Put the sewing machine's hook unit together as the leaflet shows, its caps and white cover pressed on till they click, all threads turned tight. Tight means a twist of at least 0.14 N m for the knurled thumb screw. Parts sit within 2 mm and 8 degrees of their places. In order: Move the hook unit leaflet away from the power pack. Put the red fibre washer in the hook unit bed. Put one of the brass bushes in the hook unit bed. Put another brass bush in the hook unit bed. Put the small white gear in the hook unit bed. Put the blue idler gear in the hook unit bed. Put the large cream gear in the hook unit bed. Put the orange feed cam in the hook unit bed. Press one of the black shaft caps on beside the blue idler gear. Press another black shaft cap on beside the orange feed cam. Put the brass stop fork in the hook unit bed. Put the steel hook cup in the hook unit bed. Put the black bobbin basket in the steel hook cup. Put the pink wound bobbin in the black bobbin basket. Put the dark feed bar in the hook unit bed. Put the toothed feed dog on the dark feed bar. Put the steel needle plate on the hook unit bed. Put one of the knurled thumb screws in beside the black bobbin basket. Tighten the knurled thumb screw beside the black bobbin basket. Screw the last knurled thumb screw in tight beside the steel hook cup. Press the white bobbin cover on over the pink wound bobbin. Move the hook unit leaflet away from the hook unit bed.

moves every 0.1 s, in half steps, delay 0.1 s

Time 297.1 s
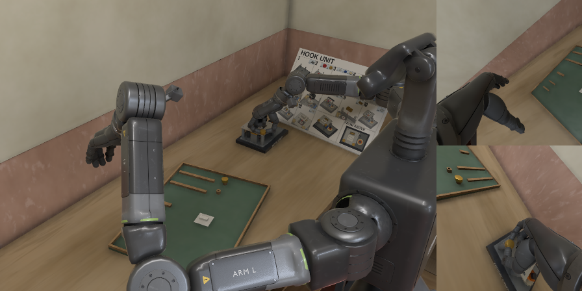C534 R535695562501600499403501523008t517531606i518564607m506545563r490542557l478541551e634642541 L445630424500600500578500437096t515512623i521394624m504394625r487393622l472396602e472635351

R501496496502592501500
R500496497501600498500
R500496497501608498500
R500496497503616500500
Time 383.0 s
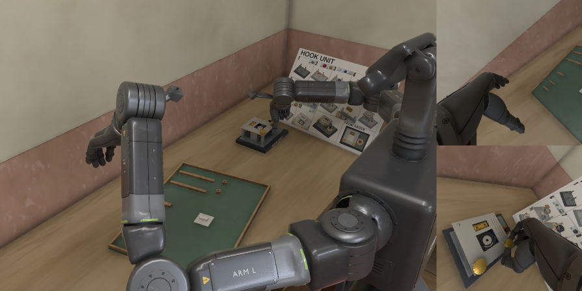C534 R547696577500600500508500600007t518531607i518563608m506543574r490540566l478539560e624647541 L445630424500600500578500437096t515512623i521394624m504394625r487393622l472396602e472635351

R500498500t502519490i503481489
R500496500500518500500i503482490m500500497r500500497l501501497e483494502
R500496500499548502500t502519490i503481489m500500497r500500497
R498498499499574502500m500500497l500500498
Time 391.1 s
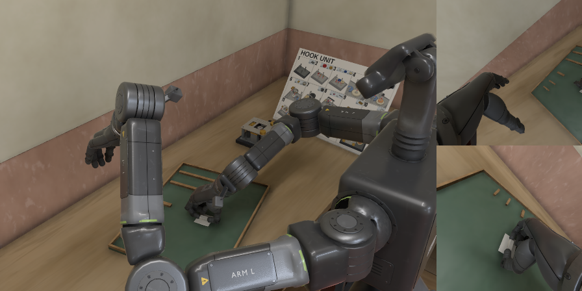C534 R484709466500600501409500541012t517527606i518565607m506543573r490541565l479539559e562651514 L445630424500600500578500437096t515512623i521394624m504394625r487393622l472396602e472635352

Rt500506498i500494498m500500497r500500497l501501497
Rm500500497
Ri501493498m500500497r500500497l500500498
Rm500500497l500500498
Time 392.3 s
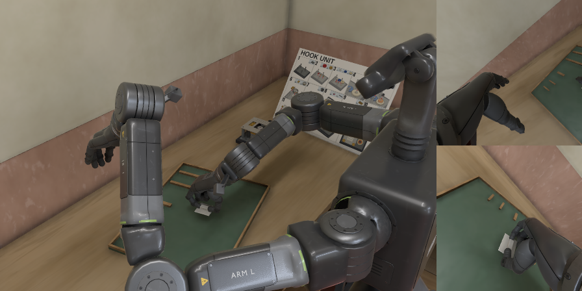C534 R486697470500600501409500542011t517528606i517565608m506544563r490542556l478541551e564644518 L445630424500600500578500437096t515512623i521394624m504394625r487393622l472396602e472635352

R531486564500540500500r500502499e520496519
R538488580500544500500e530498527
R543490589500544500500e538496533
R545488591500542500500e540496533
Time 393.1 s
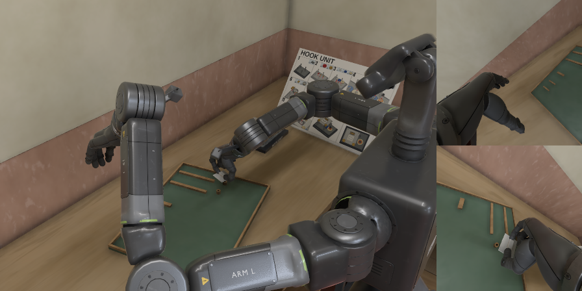C534 R500693501500600500445500584012t517528606i517565608m506545563r490543555l478542550e578642529 L445630424500600500578500437096t515512623i521394624m504394625r487393622l472396602e472635352

R543488589500542500500
R543490589500542500500e538492520
R545488591501544498500
R544488592501544498500
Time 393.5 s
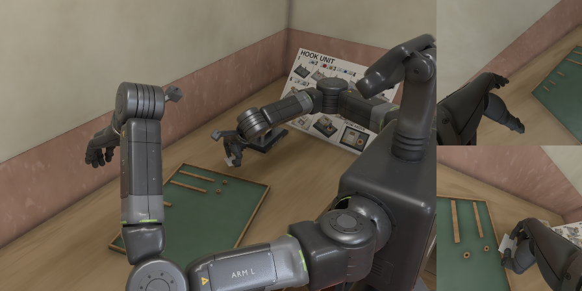C534 R507691516500600500468500595012t517528606i517565608m506545563r490543555l478542550e584642533 L445630424500600500578500437096t515512623i521394624m504394625r487393622l472396602e472635352

R543488589500542500500
R542490591500542500500
R543488589500542500500e527492511
R543490589500542500500e525490510
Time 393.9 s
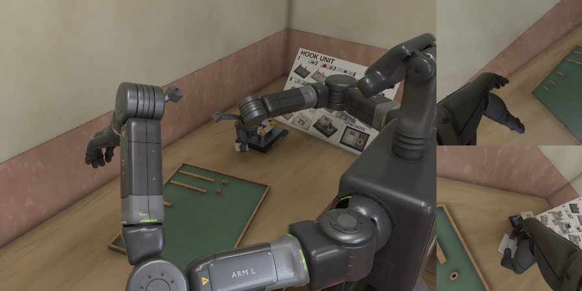C534 R516689536500600500500500600012t517528606i517565608m506545563r490543555l478542550e592641536 L445630424500600500578500437096t515512623i521394624m504394625r487393622l472396602e472635351

R545488591502544501500e524490509
R545488591500542500500
R543488589500542500500
R543488587500542500500
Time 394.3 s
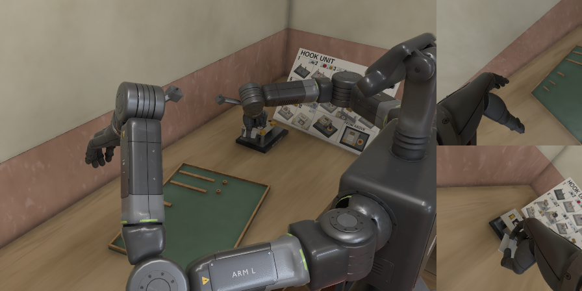C534 R524687554500600499528501596012t517528606i517565608m506545563r490543555l478542550e596640538 L445630424500600500578500437096t515512623i521394624m504394625r487393622l472396602e472635351

R540490581503542500500
R536494573503540500500
R530506558500530500500
R525520546500522500500
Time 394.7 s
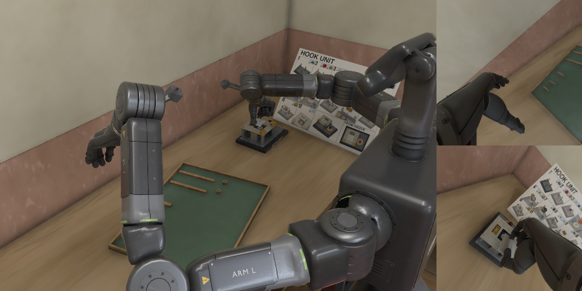C534 R531686568500600500551500586012t517528606i517565608m506545563r490543555l478542550e597639538 L445630424500600500578500437096t515512623i521394624m504394625r487393622l472396602e472635351

R517532529e500508500
R509536515
R505524504
R503510500
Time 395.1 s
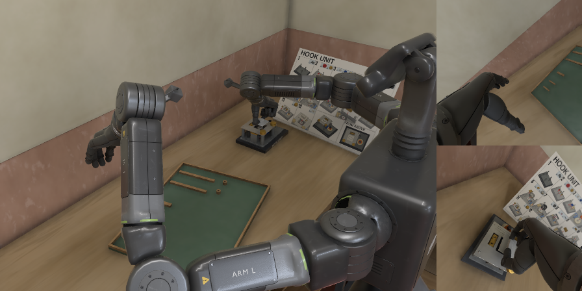C534 R534692574500600500559500581012t517528606i517565608m506545563r490543555l478542550e597642538 L445630424500600500578500437096t515512623i521394624m504394625r487393622l472396602e472635351

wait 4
R501498498
hold
hold
R501500498
R500504500
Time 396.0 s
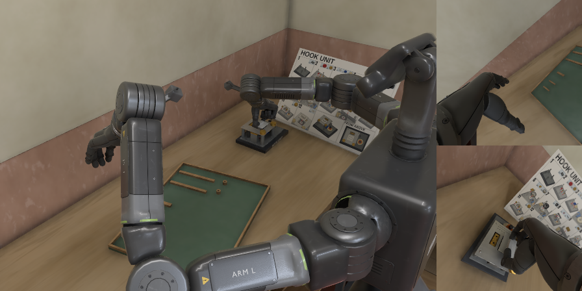C534 R534693574500600500559500581012t517528606i517565608m506545563r490543555l478542550e597642538 L445630424500600500578500437096t515512623i521394624m504394625r487393622l472396602e472635351

R500510500500498500500
R500510500
R503510500
R503510500
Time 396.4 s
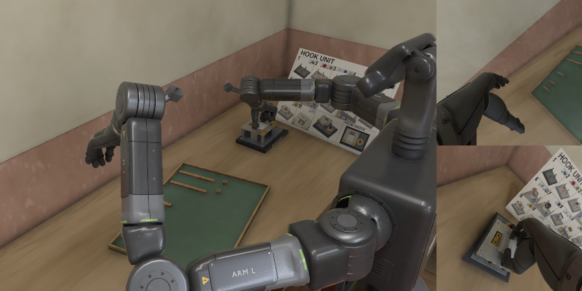C534 R534695574500600500558500581012t517528606i517565608m506545563r490543555l478542550e596643538 L445630424500600500578500437096t515512623i521394624m504394625r487393622l472396602e472635351

R503512500
R503516500
R503520500
R503524500t500504499
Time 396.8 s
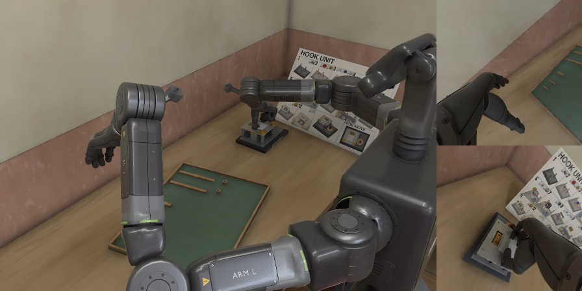C534 R534695574500600501558500581012t517528606i518566607m506545563r490543555l478542550e596643538 L445630423500600500578500437096t515512623i521394624m504394625r487393622l472396602e472635352

R503528500
R503532500
R503532500
R500502503500500500500
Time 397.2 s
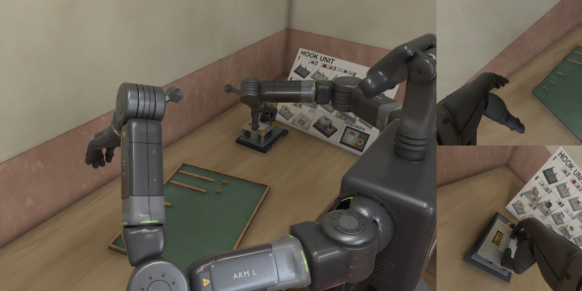C534 R534696574499600501559499581012t517528605i518566606m506545563r490543555l478542550e596644538 L445630423500600500578500437096t515512623i521394624m504394625r487393622l472396602e472635352

R502502501498500499500
R502502501
hold
hold
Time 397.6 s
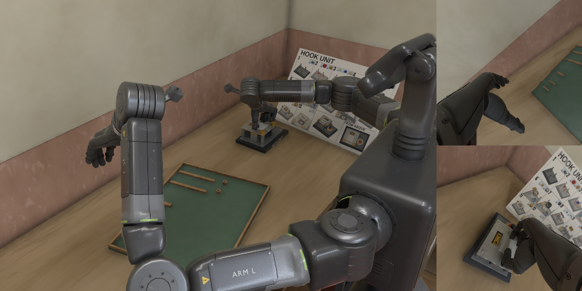C534 R534695575500600501559500581012t517528606i517565607m506545563r490543555l478542550e596644538 L445630424500600500578500437096t515512623i521394624m504394625r487393622l472396602e472635352

hold
R503498500500500500500
hold
Rt501505498
hold
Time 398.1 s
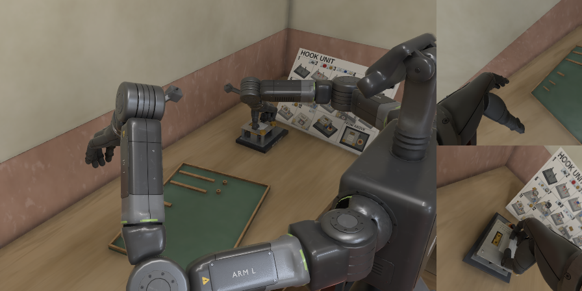C534 R534695575500600501559499581012t517528606i517565608m506545563r490543555l478542550e597644538 L445630424500600500578500437096t515512623i521394624m504394625r487393622l472396602e472635352

Ri501494498
Rt500502499i500497499
Rt500499500i500501500
hold
Rt500498500i500502500
Rt500498500i500502500
hold
Rt499499500
Ri499501500
R501488498498500499500
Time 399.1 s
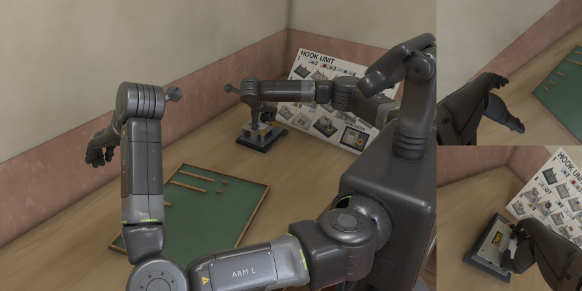C534 R534695575500600501559499581016t517525606i517567608m506545563r490543555l478542550e597644538 L445630424500600500578500437096t515512623i521394624m504394625r487393622l472396602e472635351

R503472497i499501500
R504448495i500501500m500499503r500499502l500499501
R507428495t501498500i500502500m500499506r500496504l501498505
R516412490t500493501i499507500m500500506r500499505l500499504e515446507
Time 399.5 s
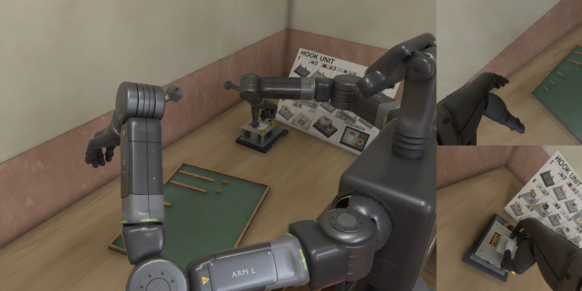C534 R534691574501600500559500581016t516525606i517569608m506545563r490543556l478542551e597642538 L445630424500600500578500437096t515512623i521394624m504394625r487393622l472396602e472635351

R524406483t499490502i498510502m500500506r500499503l501498504e525428507
R530408478i499508501m500499505r500501504l500499504e529420506
R532416477m500499504l501499504e530422501
R528432479r500501503e526434500
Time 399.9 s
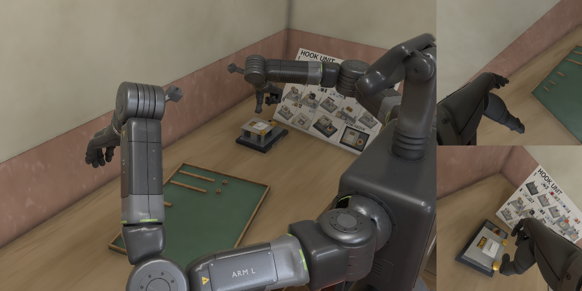C534 R537674572500600501559499581030t516516608i516578609m506544572r490541561l479539556e601630539 L445630424500600500578500437096t515512623i521394624m504394625r487393622l472396602e472635351

R520450485r500500502e517450495
R510474490m500500501l500500501e505474497
Rr500499501
R503498500r500499501
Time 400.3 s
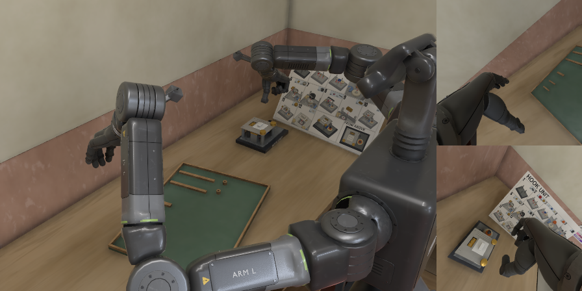C534 R541663568500600500559500581031t515515608i516579609m506543574r490541565l479539559e605619539 L445630424500600500578500437096t515512623i521394624m504394625r487393622l472396602e472635352

hold
hold
hold
hold
B499493500
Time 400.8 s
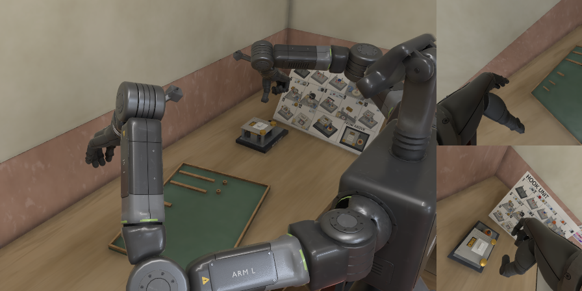C534 R541663568500600500559500581031t515515608i516579609m506543574r490540566l479539560e605619539 L445630424500600500578500437096t515512623i521394624m504394625r487393622l472396602e472635352

B498482500
B498473500
B498473500
B499483500
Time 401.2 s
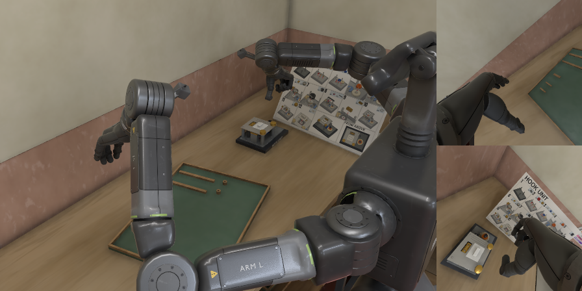C534 R548664576500600500559500581031t515515608i516579609m506543574r490540566l479539560e612619546 L452630431500600500578500437096t515512623i521394624m504394625r487393622l472396602e478635359

hold
hold
hold
hold
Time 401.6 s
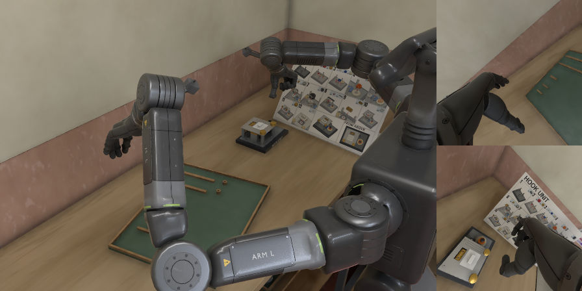C534 R548663575501600500558499581031t515515608i516579609m506543574r490540566l479539560e611619546 L451630430501600500578500437096t515512623i521394624m504394625r487393622l472396602e480635359

R511500506499500502500
hold
hold
hold
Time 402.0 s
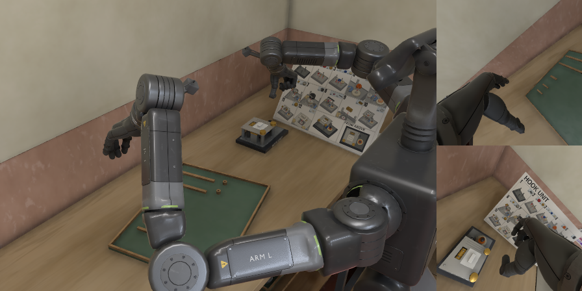C534 R549663576500600500559500581031t515515608i516579609m506543574r490540566l479539560e612619546 L453630432500600500578500437096t515512623i521394624m504394625r487393622l472396602e479635359

hold
Ri500501501
R503498500t501497506i500505508m499500508r500499503
Rt502489513i501515515m499506527r500497518l502497509
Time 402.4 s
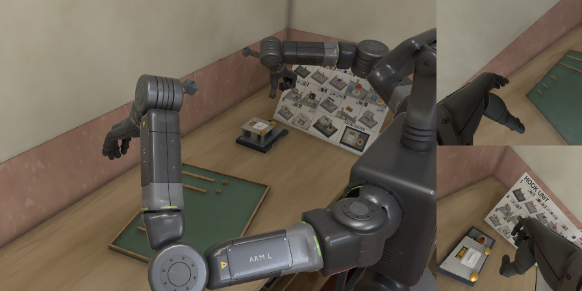C534 R548663576500600500558500581033t516514610i516581612m506543577r490540566l479539560e612619547 L452630431500600500578500437096t515512623i521394624m504394625r487393622l472396602e479635359

Rt499480514i503521513m498538546r497518546l500506534
Rt497479508i505518506m500560539r496556551l495535547
Rt499485501r497561534l490563531
Rt500493499i502502500m498528503r500546508l492554508
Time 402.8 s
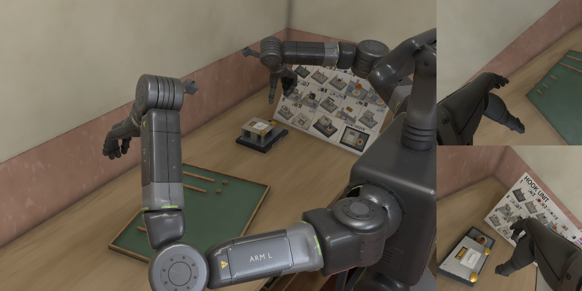C534 R549663576500600500558500581095t514491624i520605624m505596626r486586624l474572609e612619547 L452630431500600500578500437096t515512623i521394624m504394625r487393622l472396602e479635359

Rm499510500r501519498l498529495
Rr501509498l501509496
Rl501504498
Rl500503498
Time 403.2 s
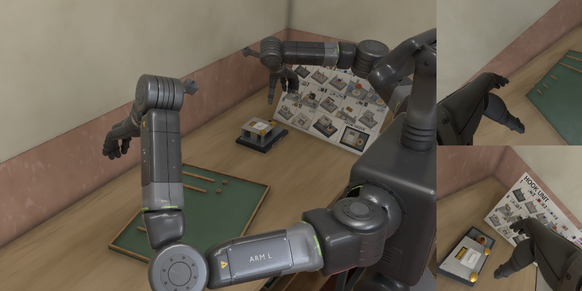C534 R549663576500600500558500581096t515488623i521606624m504606626r488607622l472602603e612619547 L452630431500600500578500437096t515512623i521394624m504394625r487393622l472396602e479635359

R507494501499500502500t500510501i500496501m500496499r500495500l500500501
R517486504496502505500t500515501i500490501m500490499r500489500l500494503e516482500
R534474509492504506500t500515501i500488501m500489500r500489500l501492504e537470499
R550460515488504511500t500513500i500488500m500487500r500489500l501492504e555462499
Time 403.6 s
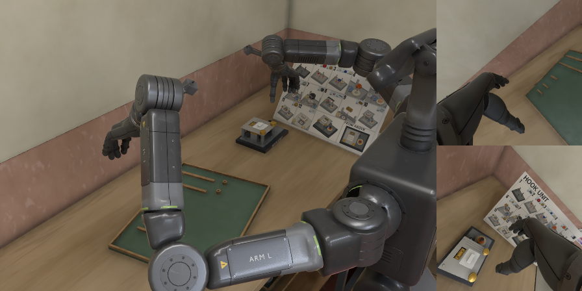C534 R551661577498600498559503580079t515502624i521596626m504597625r488597622l473595607e616616547 L452630431500600500578500437096t515512623i521394624m504394625r487393622l472396602e479635359

R565450519483506515500t500514500i500489500m500487500r500488500l500492502e568456496
R575442522482506516500t500514500i500489500m500488500r500489500l500488502e573454492
R579438523479508516500t500506500i500489500m500488500r500488500l500489501e574466491
R579438523479508516500t500504500i500490500m500490500r500489500l500495500
